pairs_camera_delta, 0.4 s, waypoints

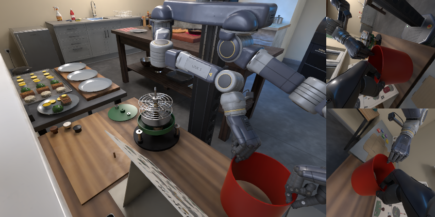R 227 154 525, -22 88 43, 53 47 -70, 0, tips 16 41 124, 17 52 125, 7 45 62, -10 42 56, -22 42 51. L 318 230 412, -42 87 27, 53 47 -70, 0, tips 16 -43 122, 17 -54 124, 7 -45 63, -10 -42 56, -22 -42 51. Base. Camera 582, 0 -83 -56

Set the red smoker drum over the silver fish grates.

R: position x=-40 y=-142 z=-39 rotation rx=-0.2 ry=+0.0 rz=+0.0 thumb thumb_x=+4 thumb_y=+31 thumb_z=-17 index index_x=+7 index_y=-31 index_z=-19 middle middle_x=+0 middle_y=+0 middle_z=+0 ring ring_x=+0 ring_y=+0 ring_z=+0 little little_x=+0 little_y=+0 little_z=+0 | L: position x=-40 y=-142 z=-40 rotation rx=-0.1 ry=+0.1 rz=+0.0 thumb thumb_x=+3 thumb_y=-26 thumb_z=-13 index index_x=+5 index_y=+25 index_z=-14 middle middle_x=+0 middle_y=+0 middle_z=+0 ring ring_x=+0 ring_y=+0 ring_z=+0 little little_x=+0 little_y=+0 little_z=+0 | base forward=+0 left=+0 turn_left=+0.0
